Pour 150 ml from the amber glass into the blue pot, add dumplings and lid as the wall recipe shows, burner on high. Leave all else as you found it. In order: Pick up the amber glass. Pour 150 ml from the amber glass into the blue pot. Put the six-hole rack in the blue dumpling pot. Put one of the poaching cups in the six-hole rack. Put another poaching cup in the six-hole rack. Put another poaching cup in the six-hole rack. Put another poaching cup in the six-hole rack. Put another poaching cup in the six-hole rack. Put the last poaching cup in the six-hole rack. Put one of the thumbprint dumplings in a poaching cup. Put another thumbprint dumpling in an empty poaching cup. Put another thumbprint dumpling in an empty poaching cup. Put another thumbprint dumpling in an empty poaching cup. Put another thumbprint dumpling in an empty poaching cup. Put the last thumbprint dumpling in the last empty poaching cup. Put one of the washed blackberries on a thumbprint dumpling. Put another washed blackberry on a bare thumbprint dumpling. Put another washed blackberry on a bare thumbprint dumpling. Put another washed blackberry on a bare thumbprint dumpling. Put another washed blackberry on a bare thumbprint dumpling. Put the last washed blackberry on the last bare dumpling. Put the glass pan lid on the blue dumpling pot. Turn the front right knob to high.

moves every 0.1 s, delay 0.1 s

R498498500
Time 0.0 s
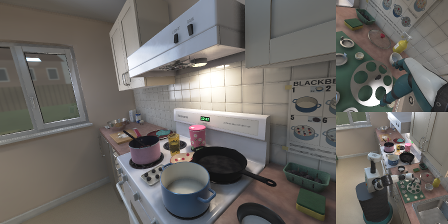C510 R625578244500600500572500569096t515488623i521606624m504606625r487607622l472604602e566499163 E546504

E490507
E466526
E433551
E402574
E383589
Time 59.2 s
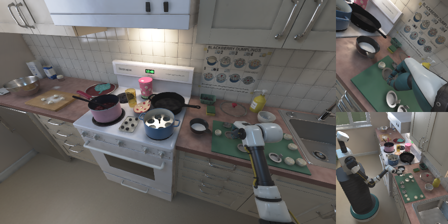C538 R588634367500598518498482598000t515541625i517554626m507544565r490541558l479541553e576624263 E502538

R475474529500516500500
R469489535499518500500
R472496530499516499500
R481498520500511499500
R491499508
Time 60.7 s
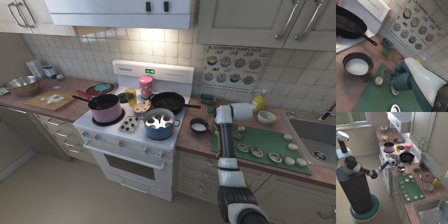C538 R575622382505599517525483595000t515541625i517554626m507545565r490542558l479541552e551617283 E502538

B500501503
B502502513
B503505528
B505508542
B506510553
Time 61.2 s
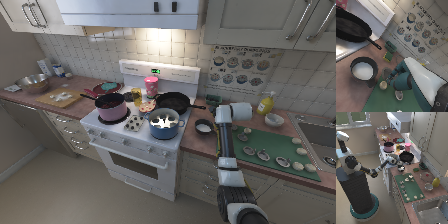C538 R575622382504598517525483595000t515541625i517555626m507545565r490542558l479541552e552617283 E502538

B507512561
B507513567
B507513571
Rt502508498r500501499 B508513571
B508513568
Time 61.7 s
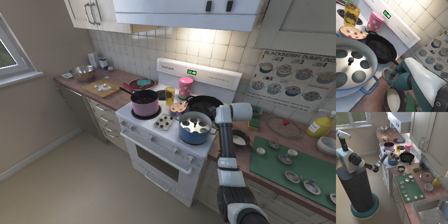C538 R575622382505599517525483595000t515541625i517554626m507545565r490542558l479541552e553617281 E502538

B506512561
B505510552
B505507540
B503505527
B501502513
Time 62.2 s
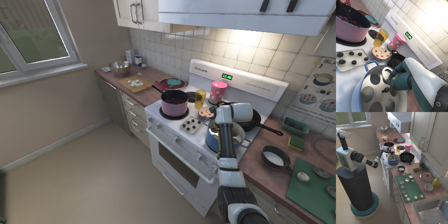C538 R576622382505599516525483595000t516541625i517555626m507545565r490542557l479541552e553618282 E502538

hold
hold
hold
hold
R496509500
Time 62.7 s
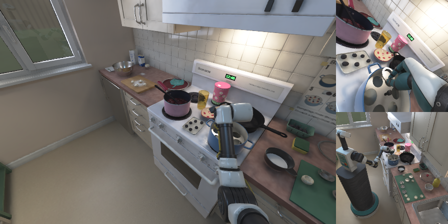C538 R575622382504599517525483595000t516541625i517555626m507545565r490542557l479541552e551618284 E502538

R496520500
R497528499
R498528499
R498524498
R498519498
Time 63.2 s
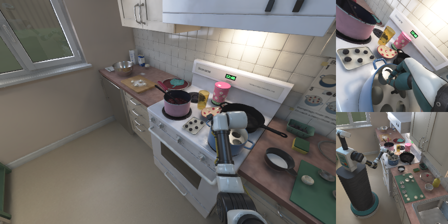C538 R575634382504599516525483595000t516541625i517555626m507545565r490542557l479541552e550621280 E502538

R499516499
R499514499t501506498i500494498
R499508499t500502499i500498499
R499502499t500499500i500501500
Rt500497500i500503500
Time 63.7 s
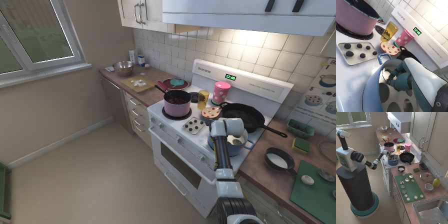C538 R574641382505599516525483595000t515540625i517555626m507545565r490542557l479541552e550623277 E502538

Rt500495500i500505500
Rt500491499i499507499m500500502r500499504l500499503
Rt500494500i499504500m500499507
hold
Rm500501504r500500502l501498503
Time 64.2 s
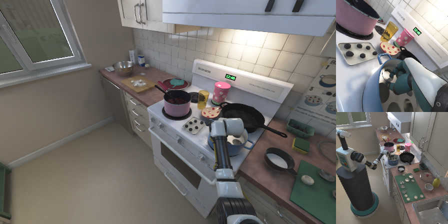C538 R574641382505599517525483595006t515532625i516562626m507544569r490541561l478540555e550623277 E502538

Rm500500502r500500502l501498503
Rm500500502r500500502
Rr500500502l500500502
Rm500500502r500500502
Rr500500502
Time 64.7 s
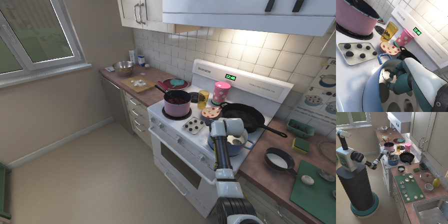C538 R574641382505599517525483595006t515532625i516562626m507544573r490541564l479538558e550623277 E502538

Rl500501501
Rr500499501
Rr500499501
R500498499
hold
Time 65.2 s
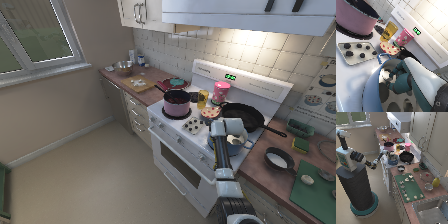C538 R574641382505599517525483595006t515532625i516562626m507544574r490540566l478539559e550623277 E502538

hold
hold
R498485499
R499470498
R502456497500501500500
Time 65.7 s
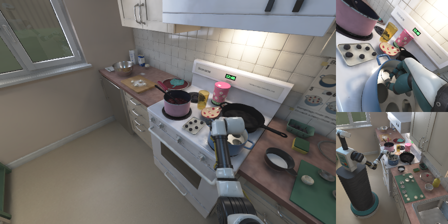C538 R575638382505598517525483595006t515532625i516562626m507544574r490540566l478539559e550622277 E502538

R508452492499502499500t499497500i499503500
R522463484497504498500
R536480474495507497500
R544492469495508496500
R545496468495509496500
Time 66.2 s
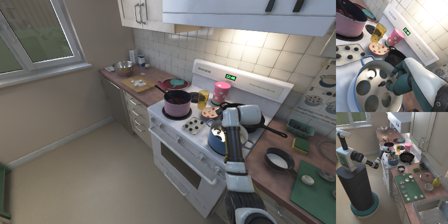C538 R584622376508599513530485594010t515529625i515564626m507544574r490540566l478539559e557619280 E502538

R545498469494509496500
R545498469494509496500
R544499468494508495500
R544498468495508495500
R545498469495509496500
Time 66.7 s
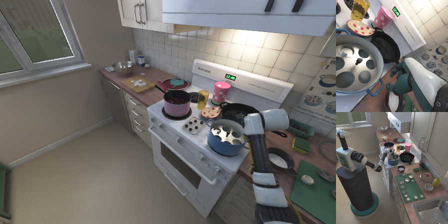C538 R610622358517599500545492589011t515529625i515564626m507544574r490540566l478539559e576619271 E502538

R545498469495509496500
R544498469494509496500
R544498469494509496500
R545498469495509496500
R545498469495509495500
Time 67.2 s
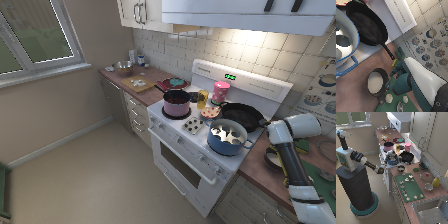C538 R634622341523597488559497581011t515529625i515564626m507544574r490540566l478539559e595613259 E502538

R545498469494509495500
R544498469494508496500
R545498469495508496500
R546498469495509496500
R545499469495509496500
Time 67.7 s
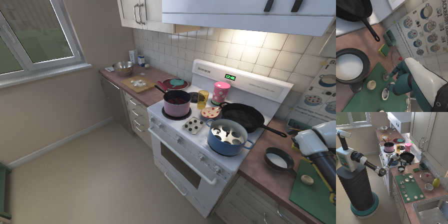C538 R656622327527593476569499572011t515529625i515564626m507544574r490540566l478539559e612600245 E502538

R545498470495509495500
R544498470495508495500
R542499471495508496500
R536498475496507496500
R527498481497505497500
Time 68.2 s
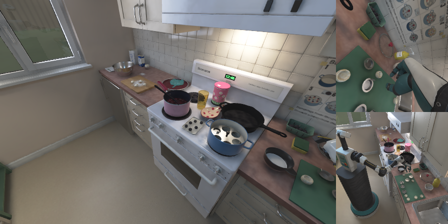C538 R682622309528588462580500560011t514529625i515564626m507544574r490540566l478539559e619588238 E502538

R514498489
R503498496499501499500
hold
hold
hold
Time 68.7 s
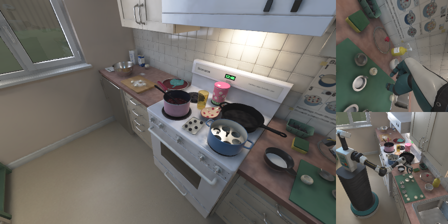C538 R687622306529587459582500557011t514529625i515564626m507544574r490540566l478539559e620586238 E502538

hold
R500511499
R500526499
R500541500500499501500
R500547501
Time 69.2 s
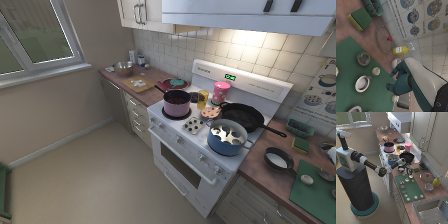C538 R688629306528587459582500557011t514529625i515564626m507544574r490540566l478539559e618590239 E502538

R499545500
R498538499
R498528499
R498521499
R499510500
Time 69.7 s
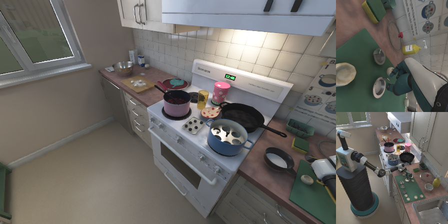C538 R688650306528587459582501557011t514529625i515564626m507544574r490540566l478539559e610603243 E502538

R499503500
hold
Rt501508500i501494500
hold
Rt500507499i501493499
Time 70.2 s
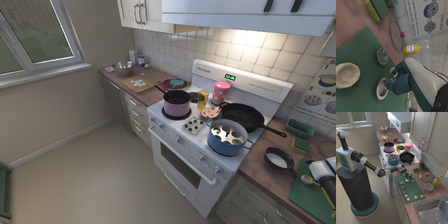C538 R688652306528587459582500558006t515532625i515562626m507544574r490540566l478539559e608604245 E502538

Rt500507499i501493499
hold
Rt500504500i500496500
Rt500501499i500499499
Rt501505498i501495498m500500498r500500498l500500499
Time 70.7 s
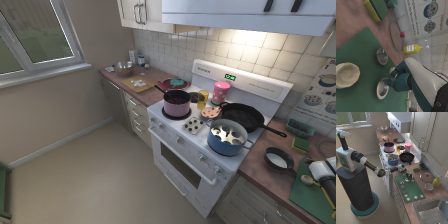C538 R688652306528587459582500558000t515539625i516555626m507544574r490540566l478539559e608604245 E502538

Rt501506497i501494497m500500497r500500497l501500497
Ri501494498m500500497r500500497
Rm500500497r500500497l501501497
Rm500500497r500500497
Rm500500497r500500497l500500498
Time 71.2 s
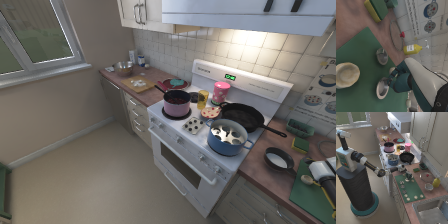C538 R688652306528587459582500558000t515540624i516554625m507544571r490540562l479540556e608604245 E502538

Rm500500497r500500497l500500498
R498490499
R498476499m500500497r500501498l500501498
R499459499
R499447499
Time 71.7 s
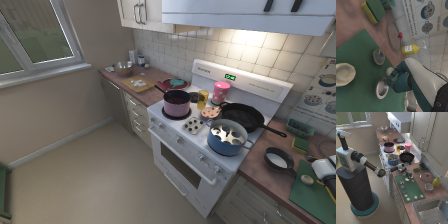C538 R688646306528587459582500558000t516540624i516554625m507544566r490540558l479541553e610602243 E502538

R493442503500499500500m500500499r499502499
R484445508500497500500
R470459515500494500500
R457478523499490500500
R449493528499488500500
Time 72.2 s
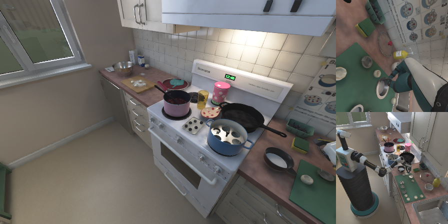C538 R680622311532587462578499563000t516540624i516554625m507544565r490542557l478541552e619589238 E502538

R446499531500488501500
R446499530500488501500
R447499530500488500500
R447499530500487500500
R446499530500487500500
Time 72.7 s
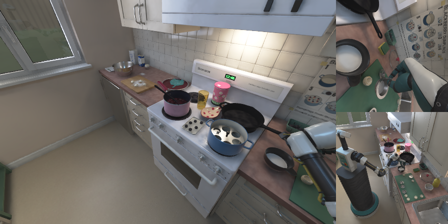C538 R656622325539587468564500577000t516540624i516554625m507544565r490542557l478541552e608604246 E502538

R446499530499487500500
R447499530499488500500
R447499530500488500500
R448499529500487500500
R447499529500487500500
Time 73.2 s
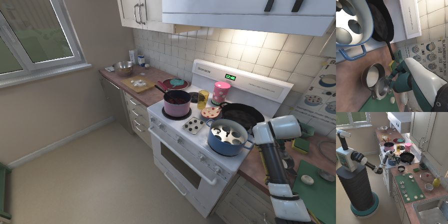C538 R626622342545586478543500590000t516540624i516554625m507544565r490542557l478541552e585619262 E502538

R447499529500487500500
R447499528500487500500
R448498528500488500500
R448498528500488500500
R448499529501488500500
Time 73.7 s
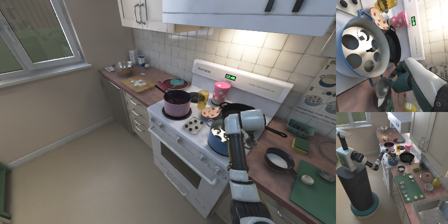C538 R600622358549586489521501598000t516540624i516554625m507544565r490542557l478541552e560622275 E502538

R452499526501489500500
R461499521500490500500
R474498513500493500500
R488498505
R497498500
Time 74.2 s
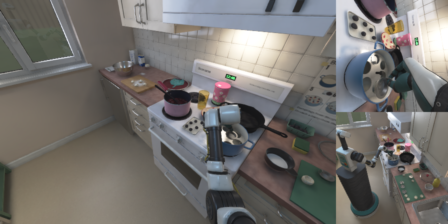C538 R581622370551586497505500600000t516540624i516554625m507544565r490542557l478541552e542620281 E502538

hold
hold
R500509498t499506498
R500520498500501501500
R500528498
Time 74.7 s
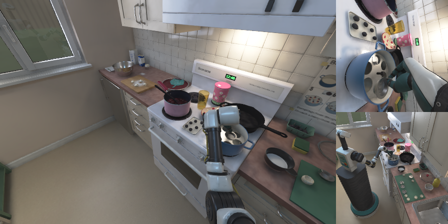C538 R581624370550586498505500600000t515540624i516554625m507544565r490542557l478541552e542620281 E502538

R500529498
R500524498
R499519499
R499516499
R499514499t500504499i500496499
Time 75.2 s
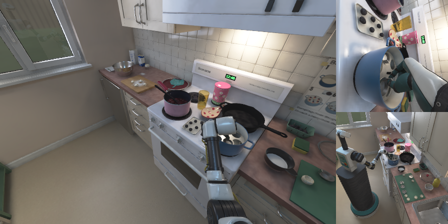C538 R582638369550587497506500600000t515540624i516554625m507544565r490542557l478541552e543624276 E502538

R499508499t500501500i500499500
Rt500499500i500501500
Rt500497500i500503500
Rt500496500i500504500
hold
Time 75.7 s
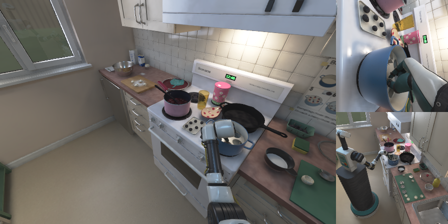C538 R582642369550587497506500600000t515537624i516556625m507544565r490542557l478541552e543625274 E502538

Rt500497500i499503500m500499503r500498502l500499502
Rt500498500i499503500m500498504r500499504l501498503
Rt500498500m499499507l501498505
Rr500500502
Rm500501504r500500502l500500503
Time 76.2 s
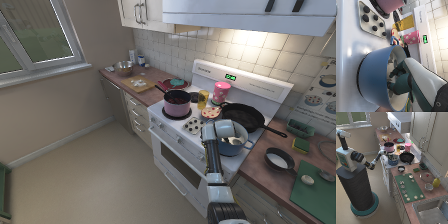C538 R582642369550587497506500600003t515533624i516561625m506543570r490541561l479539556e543625274 E502538

Rr500500502l500500502
Rm500501502r500500502
Rr500500502l500500501
R499491499r500500502
R499479499
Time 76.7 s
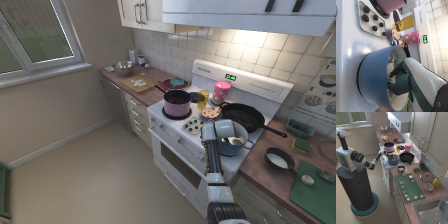C538 R582642369550587497506500600005t515533624i515561625m506544574r490541564l478539559e543625274 E502538

R500465498501499500500r500499501
R503454497500498500500r500499501
R515457493499494501500t500496500i499503500
R532469486499488503500
R546485480498484505500i500503500
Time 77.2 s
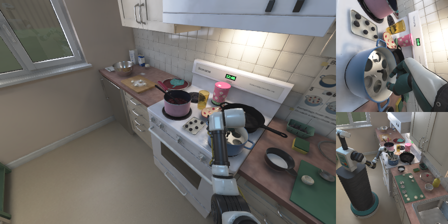C538 R586624368549587500499500600007t515531624i515562625m506544574r490540566l478539559e546621279 E502538

R551493478498481505500
R551497478497480505500
R548498479497480505500
R548498479498480506500
R548498479498480506500
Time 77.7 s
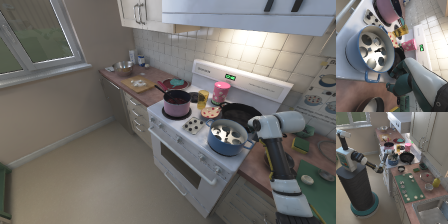C538 R611622358540591511465504594010t515529624i516564625m506544574r490540566l478539559e586617265 E502538

R550498478498480506500
R552498479498480506500
R554497479498481506500
R554497480498481506500
R547497482498483505500
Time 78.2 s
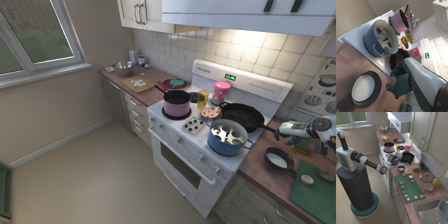C538 R635622349527595518437503577010t515529624i516564625m506544574r490540566l478539559e615593249 E502538

R536498485499486504500
R522498489499490503500
R509499494
hold
hold
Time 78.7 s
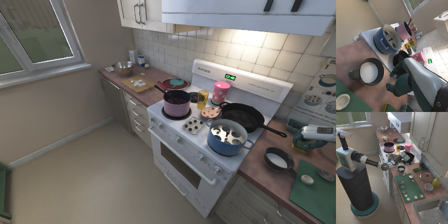C538 R651622342516597521421499562010t515529624i516564625m506544574r490540566l478539559e615585258 E502538

hold
B499499500
B498494501
B495487501
B492480500
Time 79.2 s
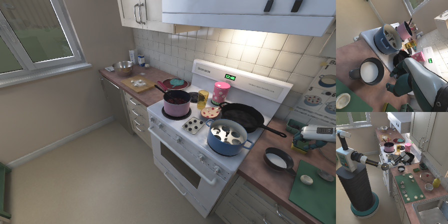C538 R651622342516597521422500562010t515529624i516564625m506544574r490540566l478539559e616586258 E502538

B490475500
R501498497 B488471501
B486467501
B486466501
B487467501
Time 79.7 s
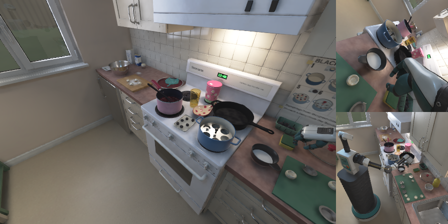C538 R651622342516597521422500562010t515529624i516564625m506544574r490540566l478539559e613585259 E502538

B488470501
B489474501
B491478501
B494484500
B497492500
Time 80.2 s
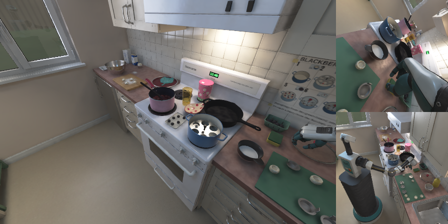C538 R650622342516597521422500562010t515529624i516564625m506544574r490540566l478539559e613586259 E502538

hold
hold
hold
hold
hold
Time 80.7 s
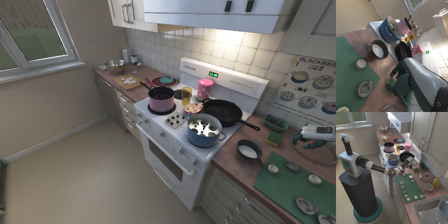C538 R651622342516596520422500562010t515529624i516564625m506544574r490540566l478539559e616586258 E502538

hold
hold
hold
R498510499500501500500
R499525499
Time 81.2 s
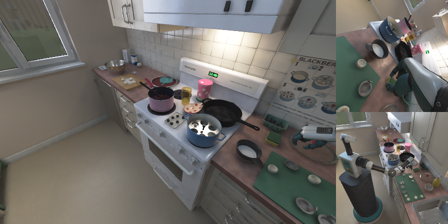C538 R651622342516596521422500562010t515529624i516564625m506544574r490540566l478539559e615586258 E502538

R499540498500502500500
R499547499
R498545499
R498537499
R498528498
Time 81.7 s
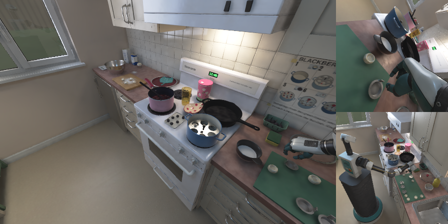C538 R651642342516597520423499564010t515529624i516564625m506544574r490540566l478539559e611592260 E502538

R498520499
R498510499
hold
hold
Rt501504500i500497500
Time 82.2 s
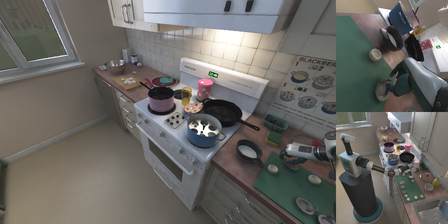C538 R651652342516597520423500564010t515529624i516564625m506544574r490540566l478539559e608594263 E502538

hold
Ri500496500
Rt500503500i500496500
Ri500496500
Rt500503500i501496500
